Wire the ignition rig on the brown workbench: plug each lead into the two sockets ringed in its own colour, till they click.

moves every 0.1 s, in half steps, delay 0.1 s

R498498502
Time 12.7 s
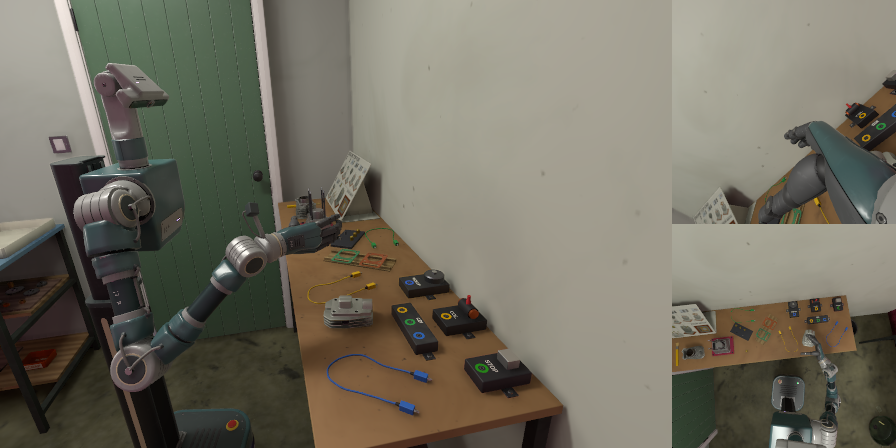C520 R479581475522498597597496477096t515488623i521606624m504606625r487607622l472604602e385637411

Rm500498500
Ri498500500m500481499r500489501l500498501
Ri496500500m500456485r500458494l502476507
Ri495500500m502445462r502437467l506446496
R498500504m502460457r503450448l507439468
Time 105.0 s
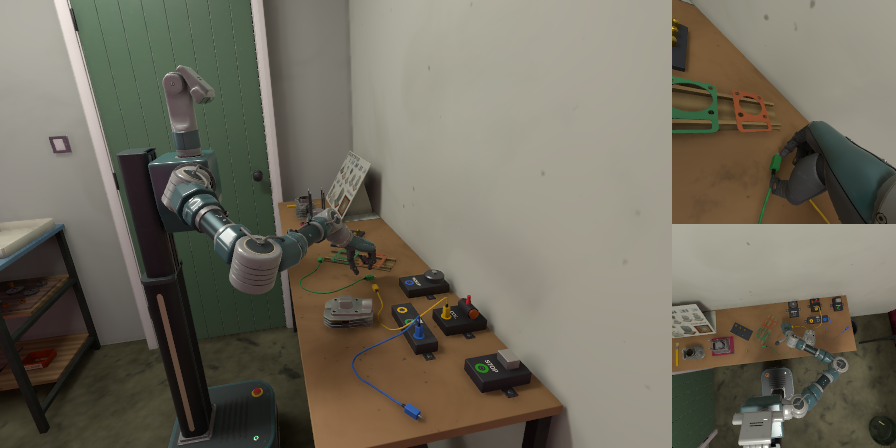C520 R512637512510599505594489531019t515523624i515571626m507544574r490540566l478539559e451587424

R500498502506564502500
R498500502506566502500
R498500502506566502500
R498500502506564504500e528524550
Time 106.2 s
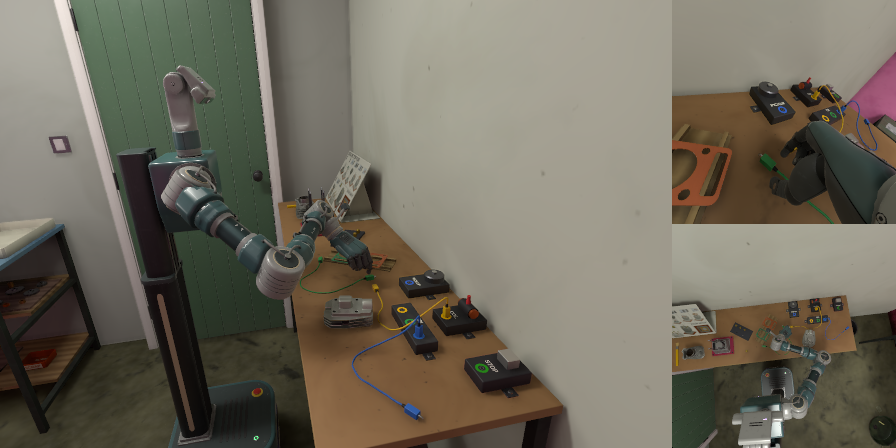C520 R510637512529595515569490429019t515523624i515571626m507544574r490540566l478539559e457604443

R490502499520522478500
R490502499522522480500
R490504499524522480500
R490504499524520480500
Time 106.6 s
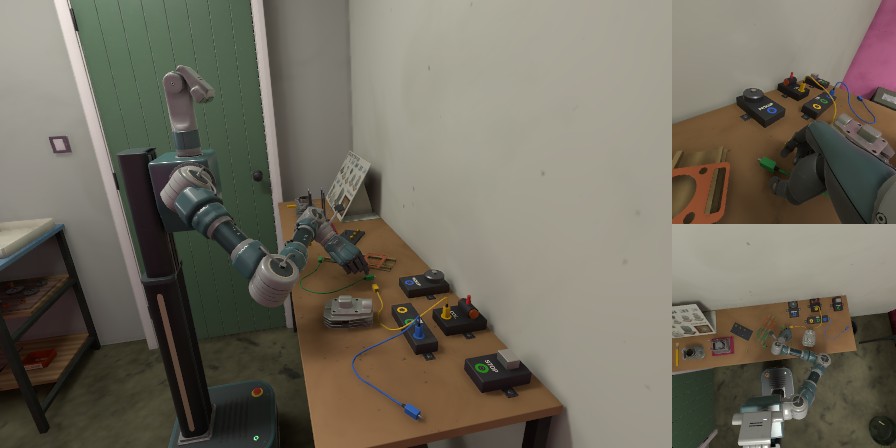C520 R509637512547585524554493416019t515523624i515571626m507544574r490540566l478539559e453608442

R490502499522516480500
R490502499518512481500
R492502501513508487500
R496502502509504493500
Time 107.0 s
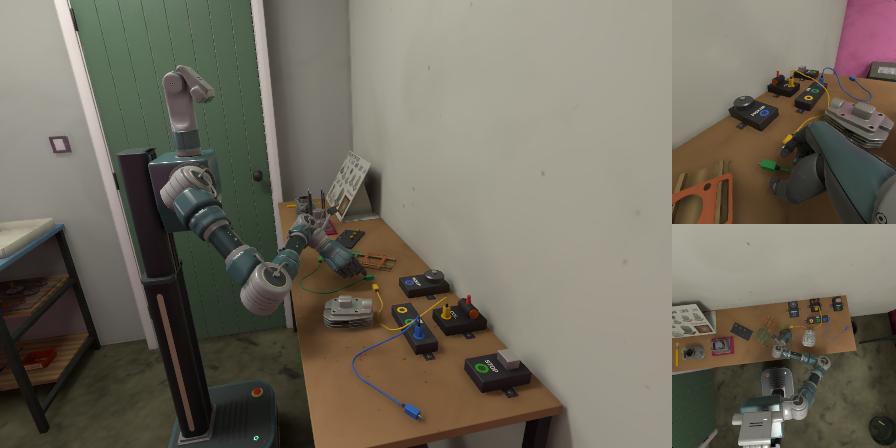C520 R508638511560575530546499411019t515523624i515571626m507544574r490540566l478539559e448612441

hold
hold
hold
R506504500500498498500t500502499i500497499
R516510501t501508498i501491498m500500499r500500499l501500499
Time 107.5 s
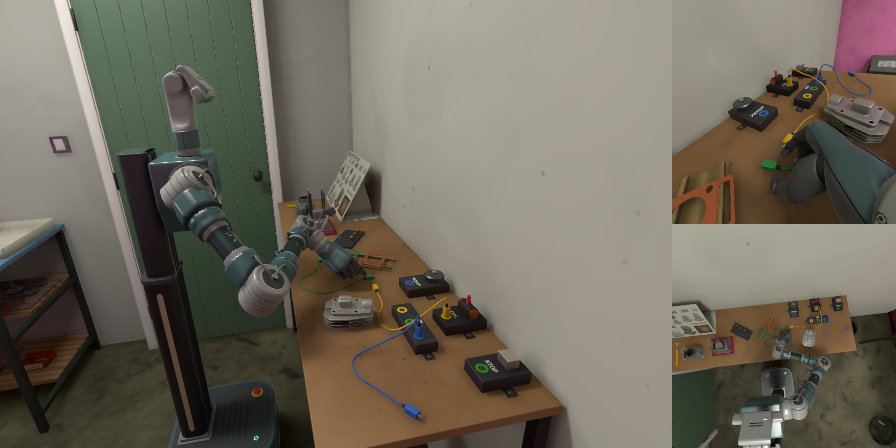C520 R509638512561573531545500411019t515523624i515571626m507544574r490540566l478539559e448612440

R522518500502496500500t500502500i500497500m500500501r501500500l501500500e503492492
R524522502502494500500t500507499i500493499m500500499r500500499l500500499
R516522499t501512497i501488497m500500497r500500497l500500497
R506518499502496498500t499498501i499503501m500500501r500500501l500500501
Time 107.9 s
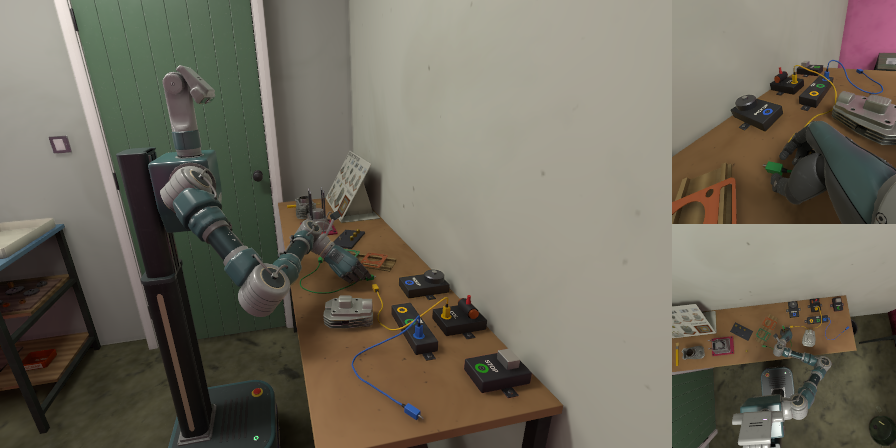C520 R514642511560573533548501412009t515530623i516563624m507544573r490540565l479539559e448612439

R500514500t499493502m500500502
R498510500500500500500t499491502i499510502r500500502l500500502
R500504502t500496500i500504500
Rt499497500i499504500
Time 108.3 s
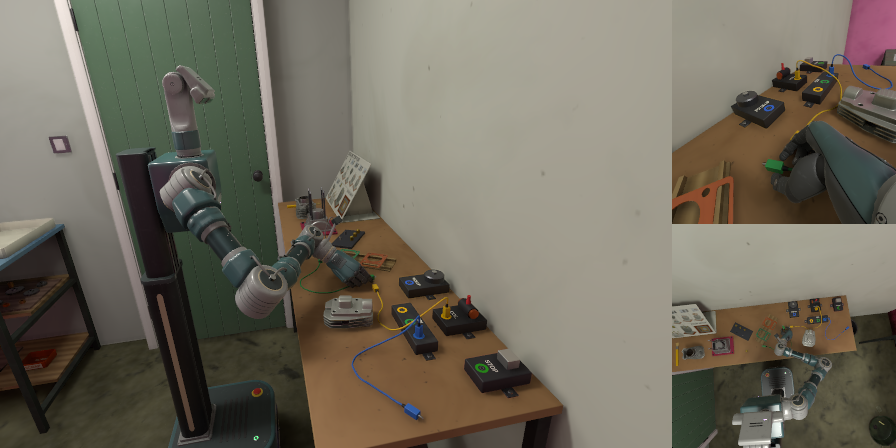C520 R514644511560572535549501413013t516527624i516565625m507544574r490540566l479539560e447612439

Ri499504500
R498504500i499504501
Rt499501501i499501501
R498500502t499504501i499498501
R498498502t499504500i500497500
R498498502t499506500i500495500
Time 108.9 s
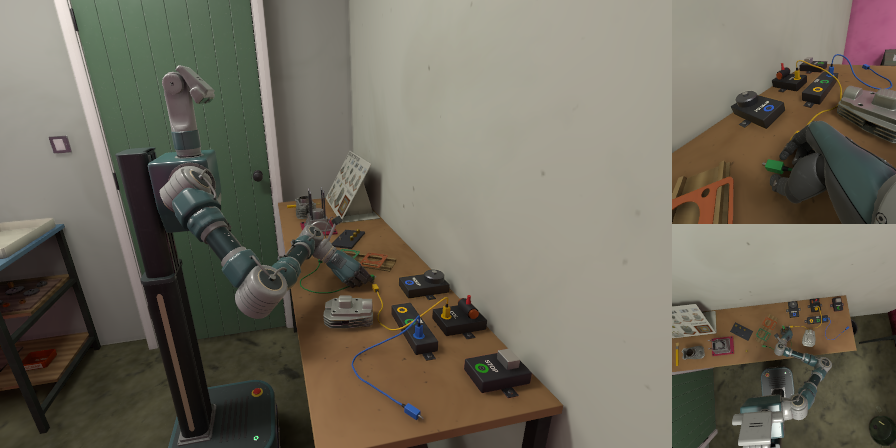C520 R515644511560572535549501413012t516528625i515565626m507544574r490540566l478539559e447612439

R498498502t500506500i501494500
hold
Rt499506500i500495500
Rt499503499i500498499
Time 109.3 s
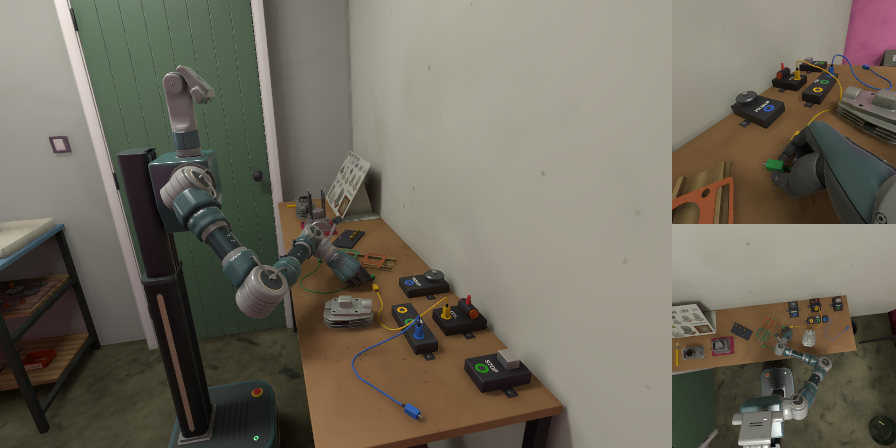C520 R515644511560572535549501413004t516533625i516560626m507544574r490540566l478539559e447612439

Rt500509497i501491497m500500499r500500499l500500499
Rt501516494i503485494m500500497r500500497l501500497
Rt502517494i503484494
R498496502t501508497i502491497m500500497r500500497l501501497
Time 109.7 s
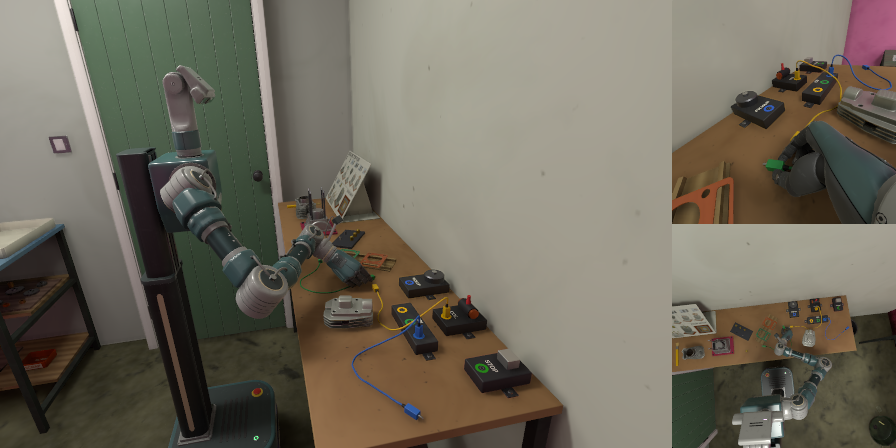C520 R515644511560572535549501413002t515535624i516559625m507544572r490540564l479539558e447612439

R498482502498498502500t501507498i501492498m500500497r500500497l501500498
R498468502496496504500m500500497r500500497l500500498
R500460498493490509500t501507498m500500497r500500497l500500498
R502458494489484515500e517462483
